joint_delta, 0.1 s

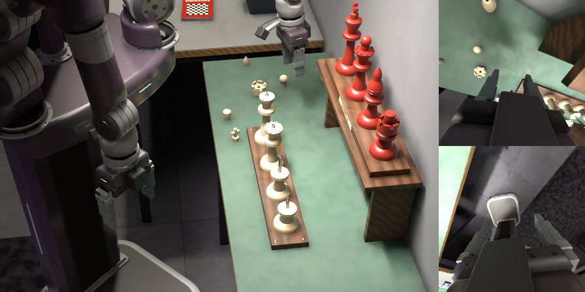R joints -8 15 23 130 0 12 8, 315 -151 202, 0 0 -100, 0 -100 0, 94. L joints 61 17 53 86 9 20 -11, 249 510 147, 9 5 -100, 85 -52 5, 55. Torso joints 806. Base. Camera 1049 -726 1163, -49 57 -66, 77 64 -2

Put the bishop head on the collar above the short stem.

R499500500500497501504500 L538605463388490524439500 B500500500
